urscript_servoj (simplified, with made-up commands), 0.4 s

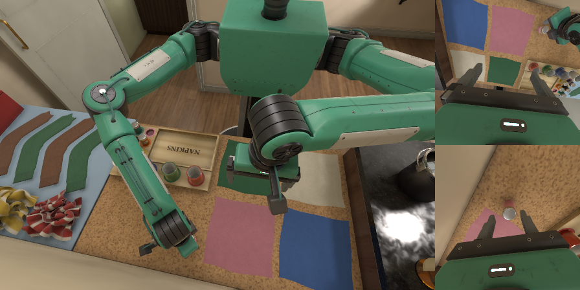R joints 96 28 -112 76 100 -72 88, 699 -176 96, 0 2 -100, -68 -73 -1, 56. L joints 112 16 -91 85 -69 97 -110, 578 4 375, 0 0 -100, 0 -100 0, 110. Torso joints 626. Base. Camera 762 -43 817, -51 -12 -85, -18 98 -3
right: servoj([1.6689, 0.4822, -1.9522, 1.3235, 1.7497, -1.2537, 1.5420])
right: rq_move(124)
left: servoj([1.9565, 0.2838, -1.5801, 1.4904, -1.2108, 1.6960, -1.9135])
left: rq_move(0)
set_torso([0.626])
set_base([0.000, 0.000, 0.0000])

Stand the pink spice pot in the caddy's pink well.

right: servoj([1.6487, 0.4819, -1.9545, 1.3210, 1.7360, -1.2377, 1.5432])
